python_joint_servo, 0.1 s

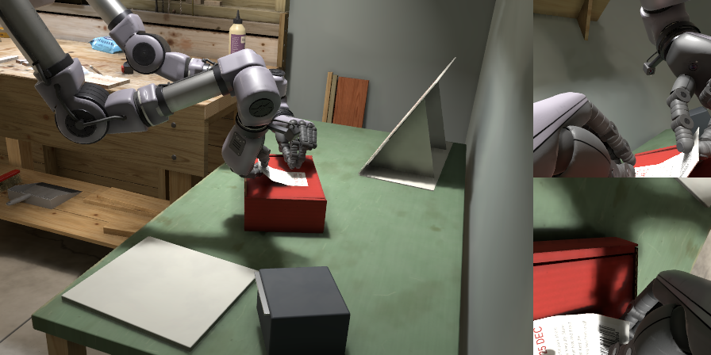R joints 21 -7 91 26 -112 150, 526 -114 103, 41 76 -51, -63 -17 -76, 0, tips 15 40 124, 21 52 125, 5 50 125, -12 43 56, -28 40 51. L joints 36 -11 49 75 -67 -76, 596 -89 106, 4 -73 -68, -39 62 -68, 0, tips 15 -42 123, 21 -54 125, 5 -49 125, -11 -41 61, -27 -39 55. Torso joints 694. Base. Camera 442 -1133 515, 9 92 -39, 100 -7 5
right.servo_j([0.371, -0.116, 1.594, 0.454, -1.959, 2.625])
right.gripper.move(0.000)
right.move_thumb(0.015, 0.040, 0.124)
right.move_index(0.021, 0.052, 0.125)
right.move_middle(0.005, 0.050, 0.125)
right.move_ring(-0.012, 0.043, 0.056)
right.move_little(-0.028, 0.040, 0.051)
left.servo_j([0.624, -0.192, 0.859, 1.302, -1.163, -1.333])
left.gripper.move(0.000)
left.move_thumb(0.015, -0.042, 0.123)
left.move_index(0.021, -0.054, 0.125)
left.move_middle(0.005, -0.049, 0.125)
left.move_ring(-0.011, -0.041, 0.061)
left.move_little(-0.027, -0.039, 0.055)
torso.move(0.694)
base.move(0.000, 0.000, 0.000)

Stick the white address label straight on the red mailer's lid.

right.servo_j([0.403, -0.110, 1.543, 0.468, -1.985, 2.650])
right.move_thumb(0.015, 0.049, 0.121)
right.move_index(0.020, 0.046, 0.123)
right.move_middle(0.005, 0.045, 0.123)
right.move_ring(-0.012, 0.044, 0.056)
right.move_little(-0.027, 0.040, 0.051)
left.servo_j([0.647, -0.191, 0.791, 1.323, -1.148, -1.379])
left.move_thumb(0.014, -0.044, 0.123)
left.move_index(0.021, -0.051, 0.125)
left.move_middle(0.005, -0.048, 0.124)
left.move_ring(-0.011, -0.041, 0.062)
